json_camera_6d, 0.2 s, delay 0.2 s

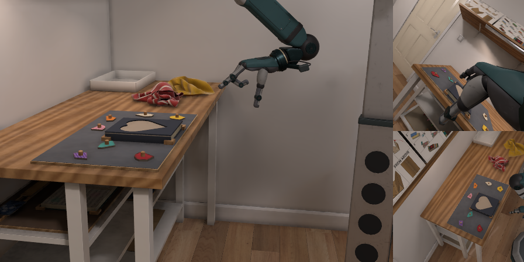R 121 -104 1322, -47 88 11, -87 -43 -25, 72, tips 15 -12 123, 16 105 124, 6 44 79. Camera 1207, 1 -96 -26
{"arm": {"position": [0.121, -0.104, 1.322], "rotation": [0.173, 0.215, -0.961, -0.868, -0.428, -0.252], "gripper": 0.072, "thumb": [0.015, -0.012, 0.123], "index": [0.016, 0.105, 0.124], "middle": [0.006, 0.044, 0.079]}}

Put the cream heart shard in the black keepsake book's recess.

{"arm": {"position": [0.114, -0.107, 1.330], "rotation": [0.138, 0.217, -0.966, -0.876, -0.428, -0.222], "gripper": 0.054, "thumb": [0.015, 0.002, 0.124], "index": [0.015, 0.094, 0.125], "middle": [0.006, 0.044, 0.074]}}
